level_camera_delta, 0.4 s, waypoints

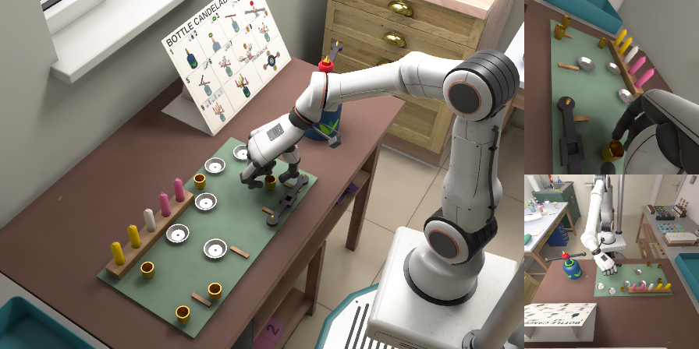R 32 1130 966, 0 100 -1, -95 0 -31, 23, tips 23 36 154, 24 98 157, 9 62 105, -14 57 94, -31 56 84. Camera 1934, 1 75 66, 100 -1 0

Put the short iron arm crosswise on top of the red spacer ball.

R499504499500500500499t500502500i500498500m500500500r500500500l501500500
